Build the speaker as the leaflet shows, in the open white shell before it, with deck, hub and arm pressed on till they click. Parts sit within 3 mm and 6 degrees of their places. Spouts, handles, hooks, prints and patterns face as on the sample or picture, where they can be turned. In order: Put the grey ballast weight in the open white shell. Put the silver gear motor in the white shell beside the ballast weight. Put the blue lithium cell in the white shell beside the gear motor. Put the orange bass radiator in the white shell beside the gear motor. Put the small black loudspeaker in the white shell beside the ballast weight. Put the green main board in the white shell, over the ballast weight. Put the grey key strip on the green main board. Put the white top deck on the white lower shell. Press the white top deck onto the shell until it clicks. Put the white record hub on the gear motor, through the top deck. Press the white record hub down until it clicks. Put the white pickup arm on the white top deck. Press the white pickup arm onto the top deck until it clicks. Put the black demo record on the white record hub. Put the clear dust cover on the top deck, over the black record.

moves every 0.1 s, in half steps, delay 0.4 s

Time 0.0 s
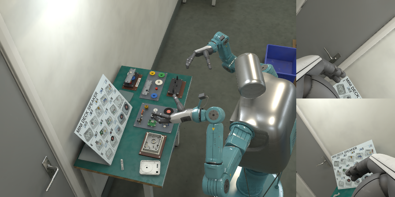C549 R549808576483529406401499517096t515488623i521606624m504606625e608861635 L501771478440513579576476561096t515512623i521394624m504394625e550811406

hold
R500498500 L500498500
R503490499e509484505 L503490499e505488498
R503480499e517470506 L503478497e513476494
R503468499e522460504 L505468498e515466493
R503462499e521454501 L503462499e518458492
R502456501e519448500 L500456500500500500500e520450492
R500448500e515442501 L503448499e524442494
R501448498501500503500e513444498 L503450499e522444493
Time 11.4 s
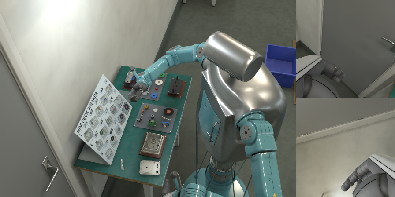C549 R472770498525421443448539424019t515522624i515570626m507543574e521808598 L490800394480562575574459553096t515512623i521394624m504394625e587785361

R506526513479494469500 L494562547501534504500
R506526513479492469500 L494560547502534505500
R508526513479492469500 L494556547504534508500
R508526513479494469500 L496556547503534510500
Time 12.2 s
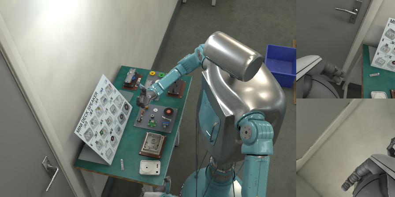C549 R474781505485405472474531408019t515522624i515570626m507543574e539822593 L489829415519561577593464505096t515512623i521394624m504394625e573805372

R508522513478494471500e538512490 L500548549504532512500
R508522513478494471500e538510490 L499546551504532514500
R506522513476494472500e536508489 L502544549504532514500
R506522513476494472500 L503544550505532515500
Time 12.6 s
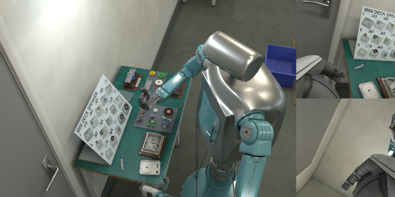C549 R474786508468406484483522404019t515522624i515570626m507543574e545824592 L489838424532561573594470484096t515512623i521394624m504394625e568810378

R506524513476494472500 L502542549505532515500
R507522515476494472500 L502542549505530517500
R507522515476494472500 L504540548507530517500
R506522513476494472500 L505540546507530517500
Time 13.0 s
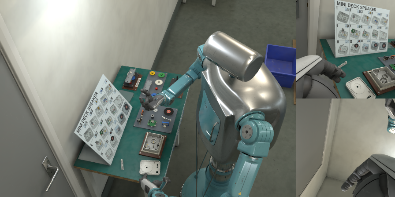C549 R475791512450414498491508401019t515522624i515570626m507543574e552826590 L489848434543562566590480461096t515512623i521394624m504394625e561815385

R506520513475496474500 L504530537505524515500
R505520515473496474500 L501520526503516510500
R505520515473496474500 L502510513501508504500
R505520515473496474500e528500493 L501504504
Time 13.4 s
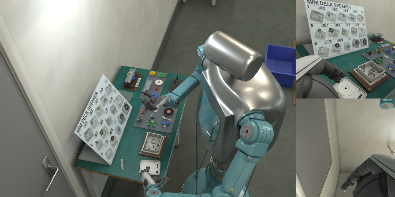C549 R476797516431429510496490401019t515522624i515570626m507543574e562827587 L491858446550565557578494438096t515512623i521394624m504394625e553819396

R505520515473498475500
R505522515473498475500 L500500500500500500500
R505522517473498475500
R505520517473498475500
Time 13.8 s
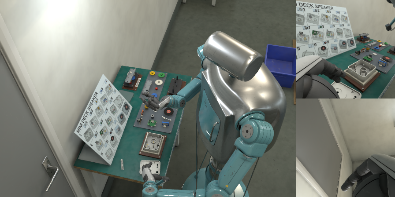C549 R476801519419444519495473404019t515522624i515570626m507543574e568828585 L491862450552567553572500430096t515512623i521394624m504394625e551820399

R503520516473498475500
R503520516473500475500
R503520516473500475500
R503520516470500477500e528496487
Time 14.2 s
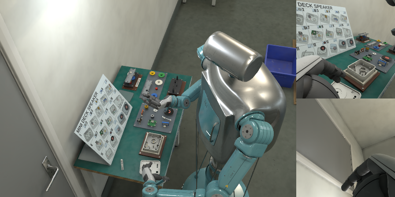C549 R477807522410465527491456411019t515522624i515570626m507543574e574828583 L491862450552567553571500430096t515512623i521394624m504394625e551820399

R505520517470502477500e526494486
R503522516472502477500e530494481
R503522516472504477500e532496475
R502522518469504479500e533496473
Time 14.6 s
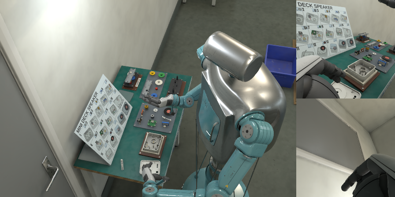C549 R478812526406488531482441421019t515522624i515570626m507543574e581827580 L491862450552567553571500430096t515512623i521394624m504394625e551820399

R502522518469504479500e532494469
R502520518471506479500e531494466
R502520518471506479500e524496475
R502522518469508479500e513496488
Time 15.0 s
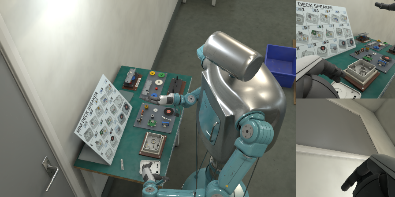C549 R478817530406511533470430436019t515522624i515570626m507543574e587826576 L491862450552567553571500430096t515512623i521394624m504394625e551820399

R502522520469508479500e505498498
R502522520471510479500e499500504
R500522519471510479500e495502509
R500524519471512479500e488502515
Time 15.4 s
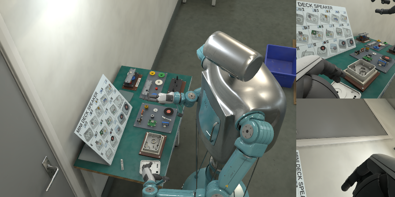C549 R479823534411535531454423456019t515522624i515570626m507543574e594824570 L491862450552567553571500430096t515512623i521394624m504394625e551820399

R500524519471512479500e485502518
R502524520471514481500e488502511
R502524520471514481500e489504507
R502524520473516482500e483506511
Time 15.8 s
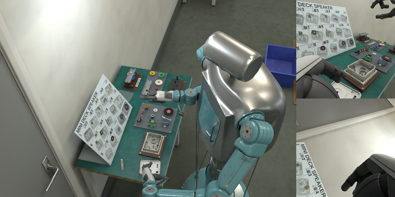C549 R479828537419552527442423474019t515522624i515570626m507543574e594824571 L491862450552567553571500430096t515512623i521394624m504394625e551820399

R499524521473516480500e483506505
R499524521475518481500e490508492
R502518513483512488500
hold
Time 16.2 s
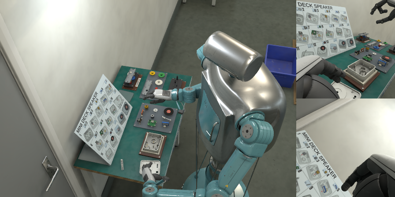C549 R480834541430568521429429497019t515522624i515570626m507543574e591825574 L491862450552567553571500430096t515512623i521394624m504394625e551820399

R500500500498502499500
hold
R500500500
R499510508491506495500e491502507
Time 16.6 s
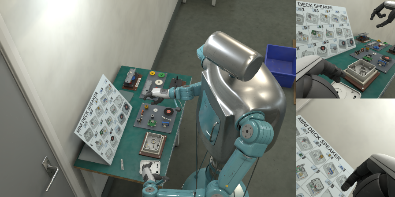C549 R481839545442580515422440517019t515522624i515570626m507543574e589826574 L491862450552567553571500430096t515512623i521394624m504394625e551820399

R500520517481514487500e481506512
R499524521476520483500e480510503
R499526521474522482500
R502528520476524483500e482510490
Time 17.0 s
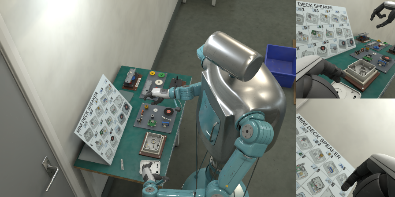C549 R481840545442580515422440518019t515522624i515570626m507543574e588826574 L491862450552567553571500430096t515512623i521394624m504394625e551820399

R502528520479524482500e475510499
R501528522479524482500e474512495
R500528523479526482500e475512493
R501528522481528483500e472510496
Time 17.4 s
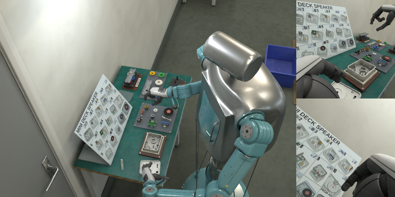C549 R481844548452588509420453536019t515522624i515570626m507543574e585828574 L491862450552567553571500430096t515512623i521394624m504394625e551820399

R501528522483528483500e473510492
R501530522483528483500e474512491
R501530522485530484500e470512496
R501530522486530485500e470512489
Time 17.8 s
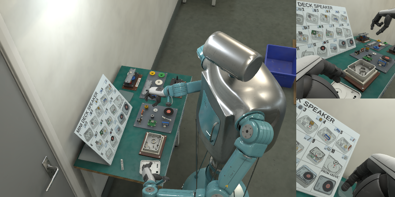C549 R482851553465594502423471557019t515522624i515570626m507543574e580830573 L491862450552567553571500430096t515512623i521394624m504394625e551820399

R501528522486530485500e474512478
R501522515489526488500
R500516511494518492500
R500510506498508495500
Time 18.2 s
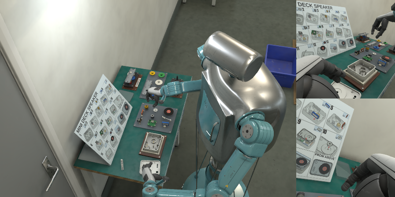C549 R482857557476597495435488575019t515522624i515570626m507543574e574832572 L491862450552567553571500430096t515512623i521394624m504394625e551820399

hold
hold
R501516498
R500536494
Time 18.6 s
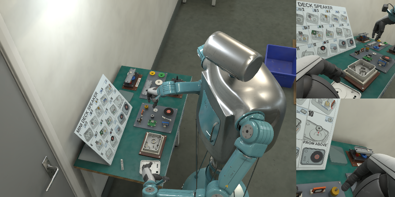C549 R483863560484598491450500586019t515522624i515570626m507543574e570835567 L491862450552567553571500430096t515512623i521394624m504394625e551820399

R500560489500502500500e506498500
R498572489e499496515
R498564493e497496516
R499546497
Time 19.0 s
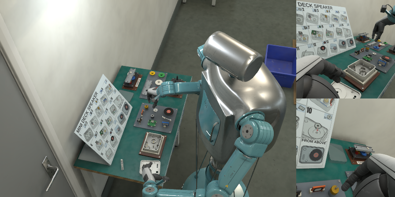C549 R483865560485598491450500586019t515522624i515570626m507543574e571835567 L491862450552567553571500430096t515512623i521394624m504394625e551820399

R501524498
hold
hold
hold
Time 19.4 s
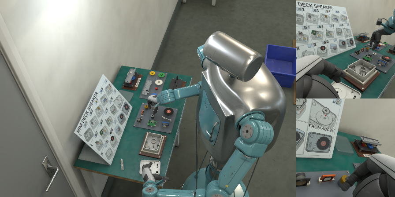C549 R482878558485598491451500587019t515522624i515570626m507543574e570834569 L491862450552567553571500430096t515512623i521394624m504394625e551820399

R500510500
R502520501
R502524501
R502526501
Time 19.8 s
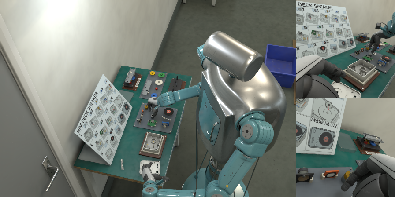C549 R482880558485598491451500587019t515522624i515570626m507543574e571834568 L491862450552567553571500430096t515512623i521394624m504394625e551820399

R500522500
R500516500
hold
R500502500
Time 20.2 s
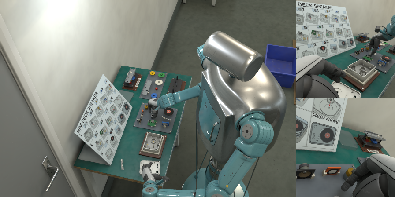C549 R483884558485598491451500587019t515522624i515570626m507543574e571834568 L491862450552567553571500430096t515512623i521394624m504394625e551820399

hold
hold
Rt500505500i500494500
hold
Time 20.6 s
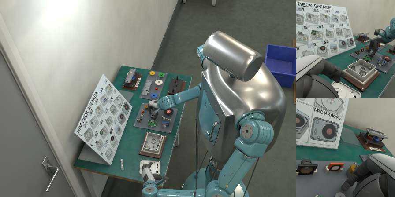C549 R483887558485598491451500587019t515522624i515570626m507543574e571834568 L491862450552567553571500430096t515512623i521394624m504394625e551820399

Ri500494500
Rt500504500i500494500
Rt500503500i500494500
Rt500503500i501494500
Rt500500499i500497499
Rt501508498i502492497m500500499
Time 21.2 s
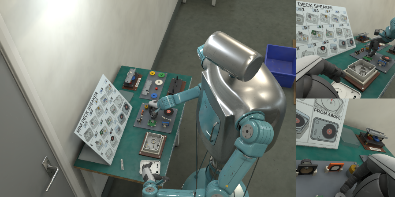C549 R483887558485598491451500587012t515527624i515565626m507543574e571834568 L491862450552567553571500430096t515512623i521394624m504394625e551820399

Rt501515495i502485494m500500497
Rt502520494i503482493
Rm500500497
Rm500500497
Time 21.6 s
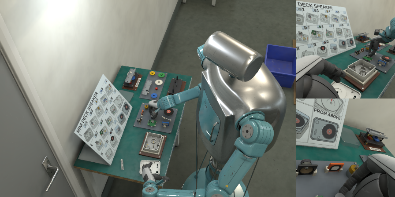C549 R483887558485598491451500587009t515528624i516560625m507543574e571834568 L491862450552567553571500430096t515512623i521394624m504394625e551820399

Rm500500497
Rm500500497
hold
R500490500m500500497
R501474498
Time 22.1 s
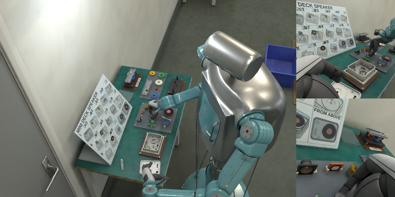C549 R483887558485598491451500587007t515530624i516559625m507544570e571834568 L491862450552567553571500430096t515512623i521394624m504394625e551820399

R500462481500496500500
R500458453501486498500m500500497
R499464425501478498500
R499474406503474499500
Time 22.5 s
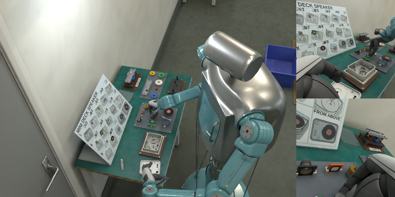C549 R483885558485598491451500587007t515530624i516559625m507544566e571834568 L491862450552567553571500430096t515512623i521394624m504394625e551820399

R501480396502472501500m500501499
R501482394500472500500
R501482396501472498500
R499482396501470498500
